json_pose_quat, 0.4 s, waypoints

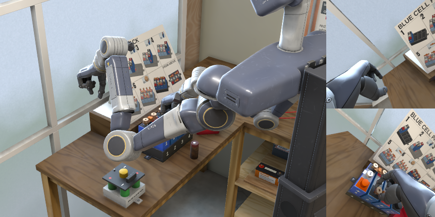R 475 61 146, 0 0 -100, 96 28 0, 0, tips 4 38 124, 28 57 125, 7 45 70, -10 42 62, -22 41 56. L 547 334 324, 0 0 -100, -97 -26 0, 14, tips 15 -26 125, 15 -67 125, 6 -44 74, -10 -40 66, -22 -39 59. Base. Camera -666 954 1085, 68 -51 -52, -60 -80 1
{"right": {"position": [0.475, 0.061, 0.146], "rotation": [0.003, -0.600, -0.800, 0.000], "gripper": 0.000, "thumb": [0.004, 0.038, 0.124], "index": [0.028, 0.057, 0.125], "middle": [0.007, 0.045, 0.070], "ring": [-0.010, 0.042, 0.062], "little": [-0.022, 0.041, 0.056]}, "left": {"position": [0.547, 0.334, 0.324], "rotation": [0.002, -0.794, 0.608, -0.001], "gripper": 0.014, "thumb": [0.015, -0.026, 0.125], "index": [0.015, -0.067, 0.125], "middle": [0.006, -0.044, 0.074], "ring": [-0.010, -0.040, 0.066], "little": [-0.022, -0.039, 0.059]}, "base": [0.000, 0.000, 0.000]}

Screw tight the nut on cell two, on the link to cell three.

{"right": {"position": [0.475, 0.060, 0.146], "thumb": [0.015, 0.045, 0.122], "index": [0.021, 0.050, 0.121], "little": [-0.021, 0.041, 0.056]}, "left": {"thumb": [0.016, -0.026, 0.125], "little": [-0.021, -0.039, 0.059]}}
